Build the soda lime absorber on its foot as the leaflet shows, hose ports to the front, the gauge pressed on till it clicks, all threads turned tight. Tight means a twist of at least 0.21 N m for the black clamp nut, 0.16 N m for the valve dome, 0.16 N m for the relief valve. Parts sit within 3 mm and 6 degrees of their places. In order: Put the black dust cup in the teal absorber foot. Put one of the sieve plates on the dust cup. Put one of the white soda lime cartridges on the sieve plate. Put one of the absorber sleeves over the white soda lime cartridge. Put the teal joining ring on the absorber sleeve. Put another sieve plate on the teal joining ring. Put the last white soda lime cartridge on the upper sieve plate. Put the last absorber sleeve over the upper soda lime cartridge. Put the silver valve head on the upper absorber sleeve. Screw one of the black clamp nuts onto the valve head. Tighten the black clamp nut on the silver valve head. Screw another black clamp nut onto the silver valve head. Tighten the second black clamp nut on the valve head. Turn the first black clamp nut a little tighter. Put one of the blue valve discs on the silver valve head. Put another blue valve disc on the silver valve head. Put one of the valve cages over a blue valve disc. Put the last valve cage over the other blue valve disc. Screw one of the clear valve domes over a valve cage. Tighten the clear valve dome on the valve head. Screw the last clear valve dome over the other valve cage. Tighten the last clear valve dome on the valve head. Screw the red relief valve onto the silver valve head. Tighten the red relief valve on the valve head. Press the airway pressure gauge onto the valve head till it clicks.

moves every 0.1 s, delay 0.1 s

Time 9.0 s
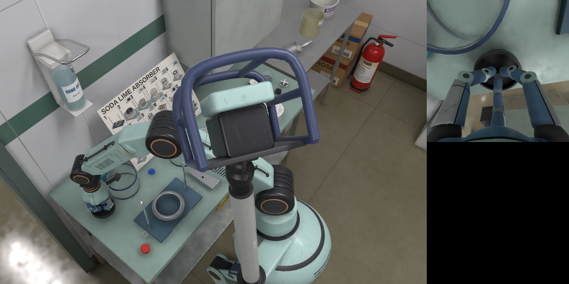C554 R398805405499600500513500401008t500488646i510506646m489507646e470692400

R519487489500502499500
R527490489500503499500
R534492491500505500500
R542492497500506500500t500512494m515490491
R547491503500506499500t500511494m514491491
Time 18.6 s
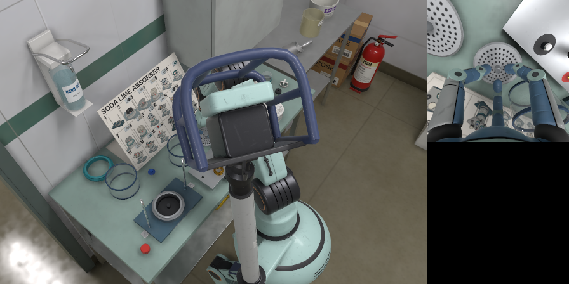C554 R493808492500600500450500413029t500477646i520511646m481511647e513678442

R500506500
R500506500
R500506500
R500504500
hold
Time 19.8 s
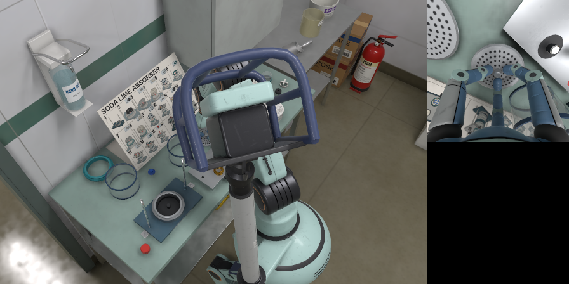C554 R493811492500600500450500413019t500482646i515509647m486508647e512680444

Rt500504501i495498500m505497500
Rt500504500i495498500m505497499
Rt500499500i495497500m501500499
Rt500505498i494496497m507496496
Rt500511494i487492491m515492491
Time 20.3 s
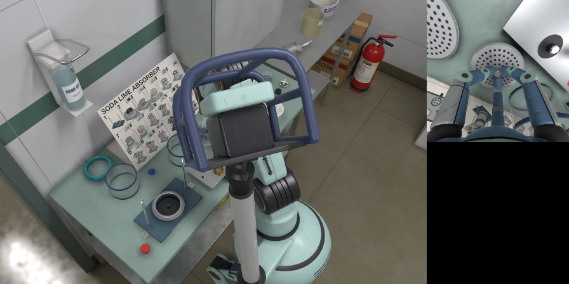C554 R493811492500600500450500413011t500485647i511506648m489506647e512680444

Rt500513493i486492490m516491490
Rt500512494i487492491m515491491
Rm514491491
Rt500511495
hold
hold
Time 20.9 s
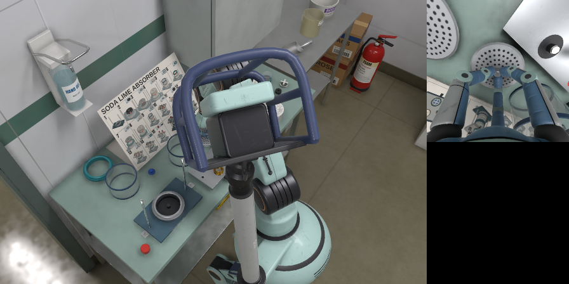C554 R493812492500600500450500413008t500486646i510506646m491505646e512680444

R500490500
R501479500
R503470499
R505465497
R504467493500498500500t500512494i486492491m514490491
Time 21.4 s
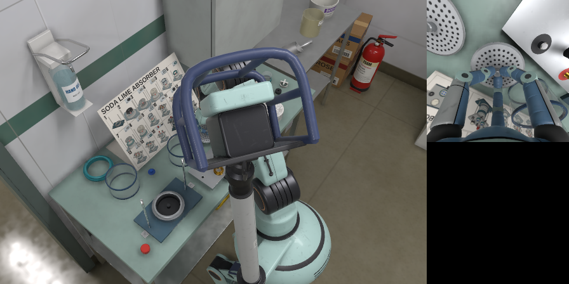C554 R494801492499600500450500413008t500486646i510506646m491505646e516673437

R501472489t500514493i484491490m516489490
R496477484499498499500t500515492i482489488m518488488
R490482479499497499500t500516491i482489487m519488487
R482485472500497500500
R475486466500497500500
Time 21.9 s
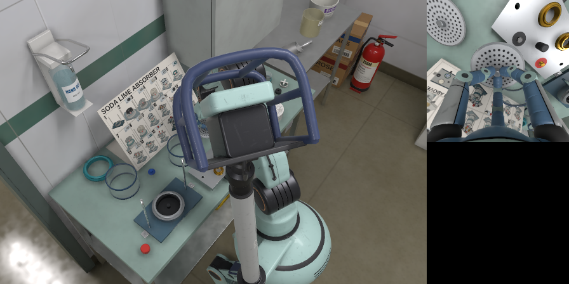C554 R492788483500600500454500411008t500486646i510506646m491505646e518665425

R470489462499497500500
R467491459499497500500
R466492459499497500500
R466492460499496500500
R466492459499496501500
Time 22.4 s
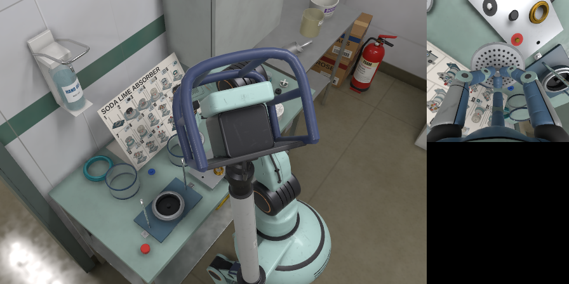C554 R475783462501600500459501409008t500486646i510506646m491505646e516661413

R466492458499496501500
R469492457499497500500
R471492455499497500500
R476493453499496501500
R481494452499496501500
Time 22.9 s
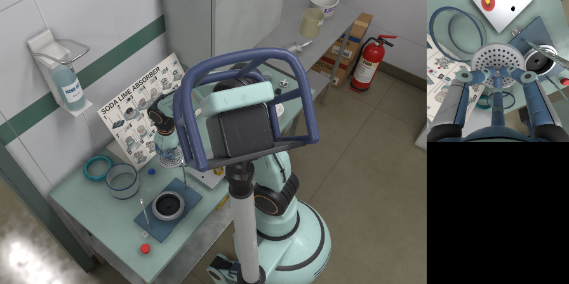C554 R458778438501600500466501406008t500487646i510506646m491505646e515659405

R486498453499496501500
R491502457499497500500
R497508464499498500500
R501514471499498500500
R505521477499498500500i482488487m518487487
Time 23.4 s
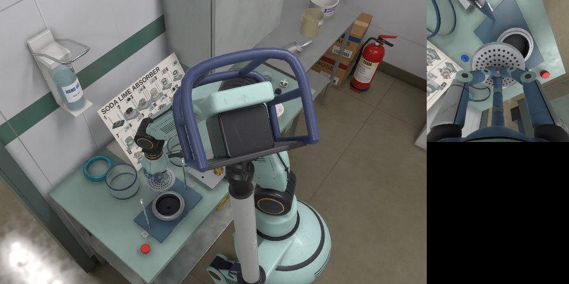C554 R453780415501600501471501404008t500487646i510506646m491505646e514659401

R507527481499498501500
R509532486
R509533491500499500500
R506528495
R503520498
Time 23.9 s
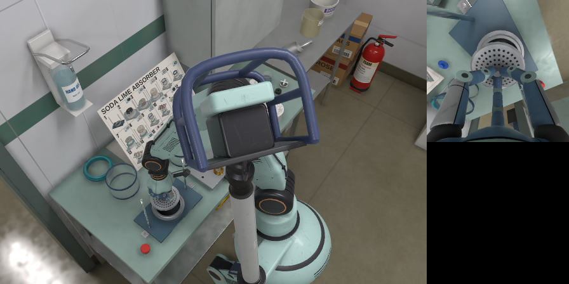C554 R456796407501600500474500403008t500486646i510506646m491505646e505663401

R502511500
Rt500511494i488492492m512491492
hold
hold
R500501499t500512494
R501503498
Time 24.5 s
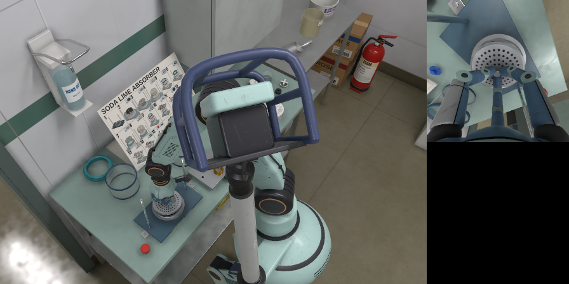C554 R457800407500600500474500403008t500486646i510506646m491505646e503664402

R502505498
R501505499
R501505500
R500505500
R500505500
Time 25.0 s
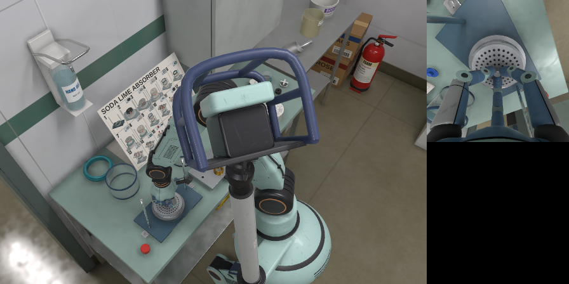C554 R458802406500600500474500403008t500486646i510506646m491505646e500665402

R500503500
R500502500
R500500500t500514493i485490490m514489490
hold
hold
hold
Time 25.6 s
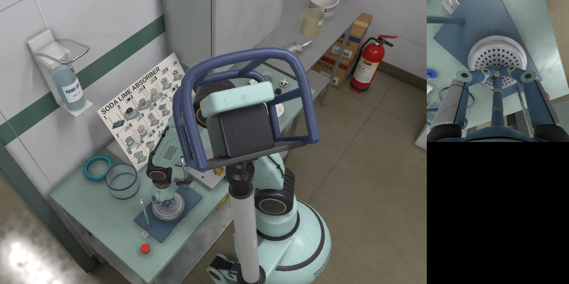C554 R457803406500600500474500403010t500485647i511506647m490505647e500666402

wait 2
Rt500508496i491494495m508494495
Rt500501500i499499500m501499500
Rt500498500i502501500m498501500
Rt500496500i503502500m497502500
Rt500495499i505503499m493504499
Rt500495500i505503500m493504500
Rt500498500m495503500
hold
R500496500m500501500
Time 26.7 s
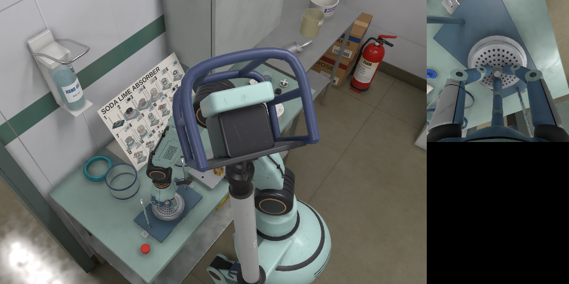C554 R457803406500600500474500403024t500479646i517509646m483509646e500666402

R500487500
R502478499t500489500i510506500m490506500
R507472498t500477500i520512500m480512500
R514469497500502500500t500468500i529517500m471517500
R523466496499504500500t500464500i532519500m468519500
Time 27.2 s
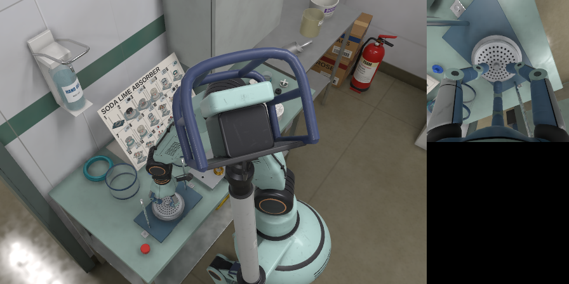C554 R460793406500600500473500404055t500463647i530517647m470518647e512659400

R531464498499506500500t500474500i524514500m476514500
R537465502500507499500
R539469508500508499500
R537473516500509499500
R536476525500509499500
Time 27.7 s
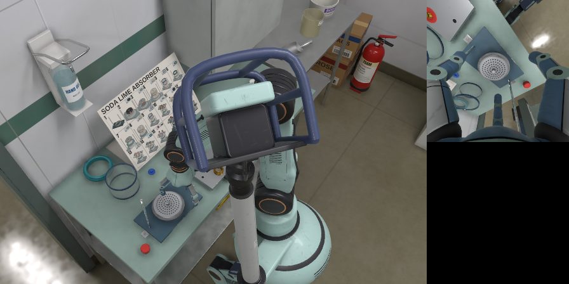C554 R478775407499600500462499408120t500431647i559534647m441534647e542652393

R536480532500509499500
R536484537500510499500
R535489541501511499500
R534495543501511498500
R533502544501511498500
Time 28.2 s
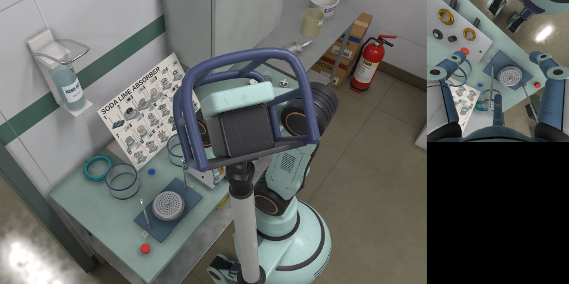C554 R497766425499600499445499417120t500431647i559534647m441534647e551652380

R532508544501512499500
R531514543501513499500
R531519542501513498500
R531522542501513498500
R530523542501512499500
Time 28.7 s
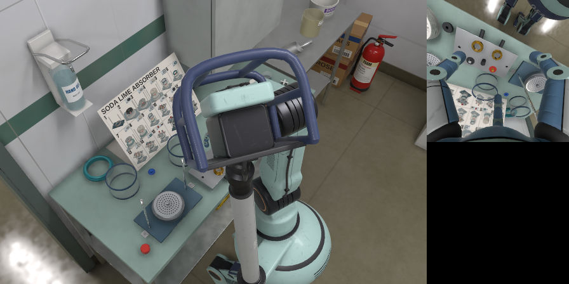C554 R514773448499600499427499431120t500431647i559534647m441534647e536653391

R530522542501512499500
R531521542501512499500
R530520543502511499500
R529520543502510499500
R529521543501510499500
